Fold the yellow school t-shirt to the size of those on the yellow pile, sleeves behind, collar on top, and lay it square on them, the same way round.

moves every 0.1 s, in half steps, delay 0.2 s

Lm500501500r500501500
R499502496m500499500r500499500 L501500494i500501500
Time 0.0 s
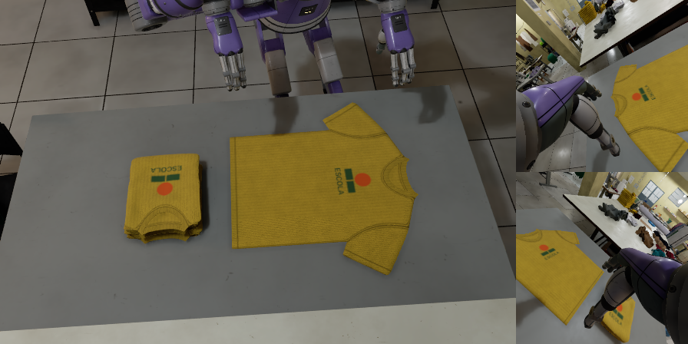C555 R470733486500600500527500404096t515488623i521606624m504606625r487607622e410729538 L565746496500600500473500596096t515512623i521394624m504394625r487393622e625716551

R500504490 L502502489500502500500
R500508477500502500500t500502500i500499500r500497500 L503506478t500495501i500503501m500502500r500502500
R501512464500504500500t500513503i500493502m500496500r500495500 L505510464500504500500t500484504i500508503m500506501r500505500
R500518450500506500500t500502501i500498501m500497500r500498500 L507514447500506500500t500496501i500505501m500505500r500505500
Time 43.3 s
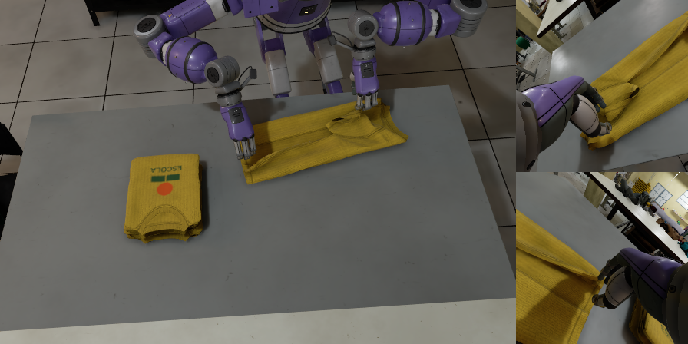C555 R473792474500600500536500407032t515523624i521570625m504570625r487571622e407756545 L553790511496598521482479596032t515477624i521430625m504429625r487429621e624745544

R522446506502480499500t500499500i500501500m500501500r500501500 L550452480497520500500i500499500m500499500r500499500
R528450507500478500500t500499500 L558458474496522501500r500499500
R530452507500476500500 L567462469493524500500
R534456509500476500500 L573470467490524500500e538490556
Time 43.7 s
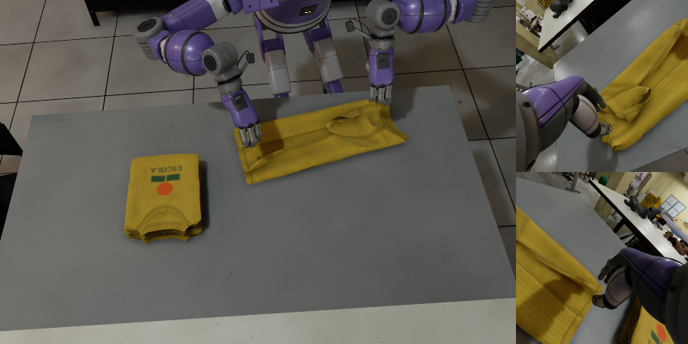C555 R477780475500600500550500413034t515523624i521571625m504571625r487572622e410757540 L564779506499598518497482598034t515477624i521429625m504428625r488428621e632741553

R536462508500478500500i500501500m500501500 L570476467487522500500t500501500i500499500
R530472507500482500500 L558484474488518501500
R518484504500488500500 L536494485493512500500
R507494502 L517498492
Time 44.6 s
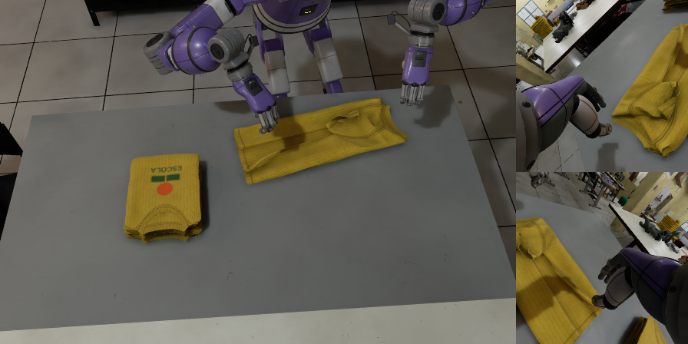C555 R485771477500600500565500424035t515522624i521572625m504572625r487572622e416760531 L581773498501600509516491598035t515478624i521428625m504428625r488428621e640741565

B491489490
B485481484
B480475479
B477471476
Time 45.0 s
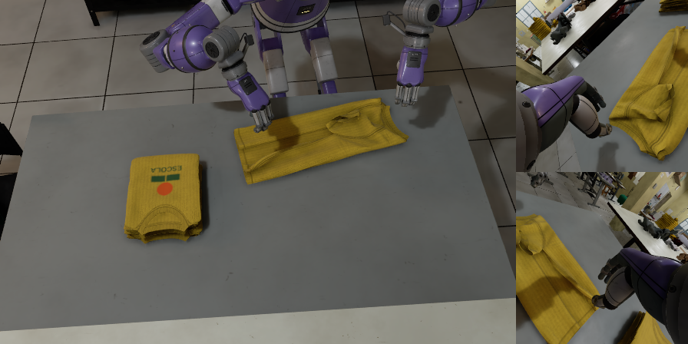C555 R477771480500600500563500422035t515522624i521572625m504572625r487572622e409760536 L573773498501600509519491598035t515478624i521428625m504428625r488428621e634741564

B475469473
B475468473
B476469473
B478473476
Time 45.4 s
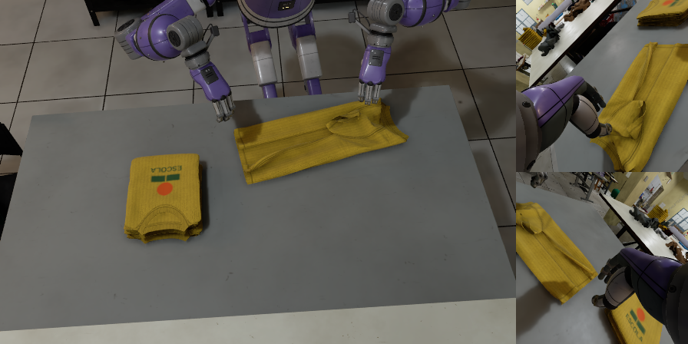C555 R451771490500600499557500418035t515522624i521572625m504572625r487572622e388760551 L548773502502600509526491596035t515478624i521428625m504428625r488428621e614741562

R502500499 B482477480
B487483485
B492490491
hold
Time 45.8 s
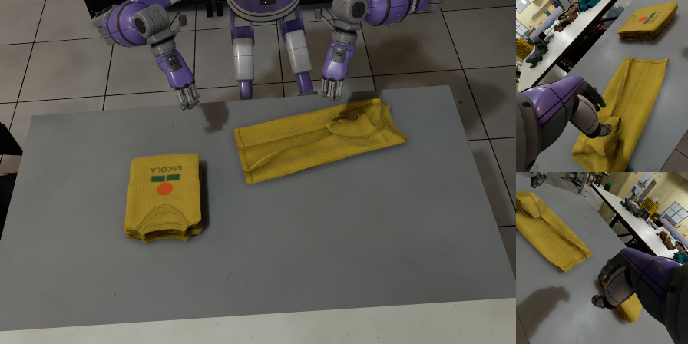C555 R430771501500600499551499414035t515522624i521572625m504572625r487572622e372760565 L527773505503600509532491594035t515478624i521428625m504428625r488428621e598741561

hold
hold
hold
hold
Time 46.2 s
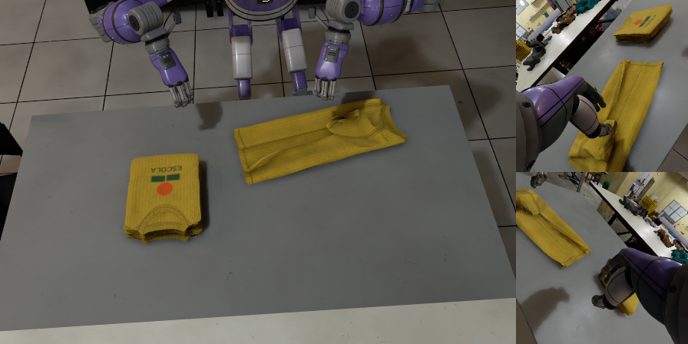C555 R430771501500600500551500414035t515522624i521572625m504572625r487572622e371760566 L527773505503600509533491594035t515478624i521428625m504428625r488428621e597741561

hold
hold
R502500499 L498500497
R504500499500498500500 L492500493500502500500
R510500500 L485500487500506500500
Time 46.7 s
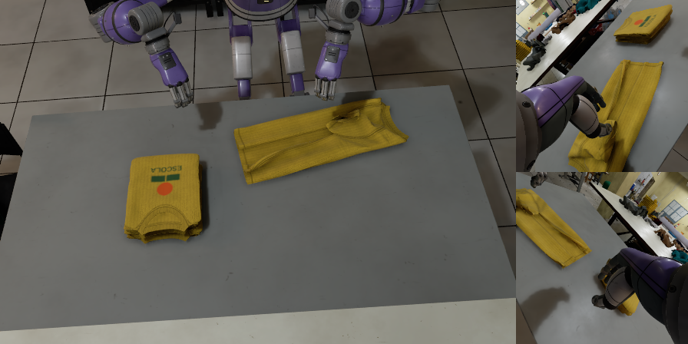C555 R430771501500600500551500414035t515522624i521572625m504572625r487572622e371760566 L527773505503600509533491594035t515478624i521428625m504428625r488428621e597741561

R516500498500496500500 L478500481498508501500
R520502497500494500500 L473502475498508501500
R525502496500494500500 L466502468497510500500
R528502494500494500500 L458502462497512500500
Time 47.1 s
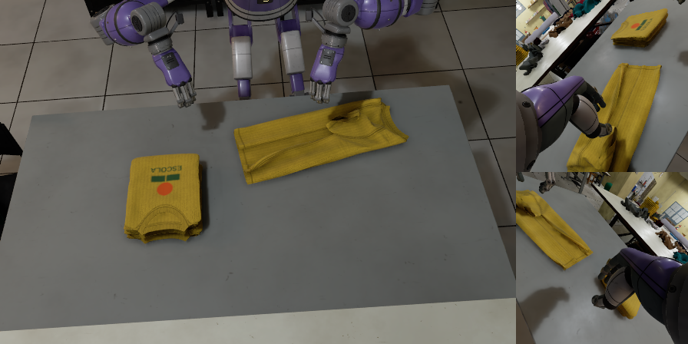C555 R433771500500600500554500416035t515522624i521572625m504572625r487572622e373762563 L522773501503600508538492592035t515478624i521428625m504428625r488428621e594741557

R531504494500492500500 L453502458497514502500
R535506493500492500500 L448504454497516502500
R540508492500490500500 L445506451497518502500
R542510493500490500500 L444508450497518502500e452500464
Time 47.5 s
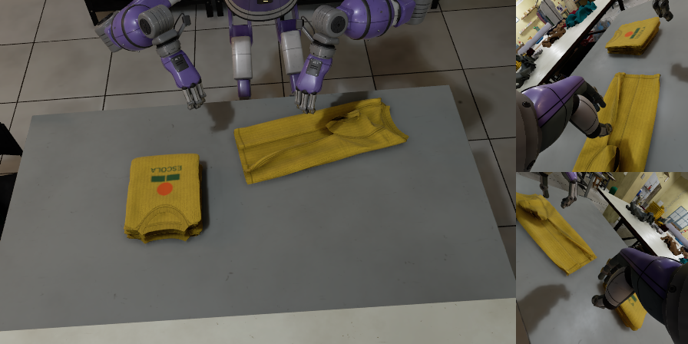C555 R440772499500600500558500419035t515522624i521572625m504572625r487572622e377764557 L512774492503600506547494588035t515478624i521428625m504428625r488428621e585742548

R542512493500490500500 L444510450497516502500
R540514492502490499500 L446510453496516501500
R537514492502490499500 L450512455496516501500
R538516494499490498500 L452514456497514502500
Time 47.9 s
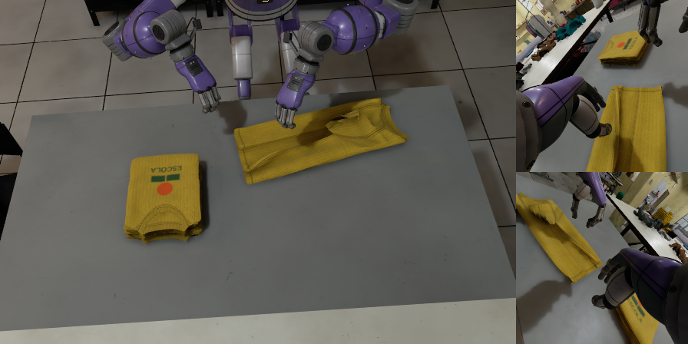C555 R449774497499600500564501423035t515522624i521572625m504572625r487572622e383767551 L500776481502600504558496581035t515478624i521428625m504428625r488428621e573743540

R538520494499492498500 L456514458497514502500
R534520492500492500500 L459514463497512502500
R534520492500492500500 L461518465497512502500
R532522493500492500500 L463520468497510502500
